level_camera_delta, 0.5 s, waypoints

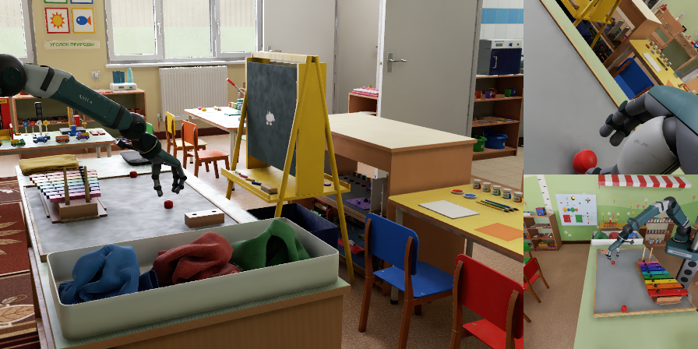R -279 467 1641, 0 100 0, 74 0 68, 38, tips 15 21 124, 24 73 126, 6 73 125. Base. Camera 534, 0 25 97, 100 0 0

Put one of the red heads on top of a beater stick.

R499535499500500500501t500500500i500500500m500500500 B500500500
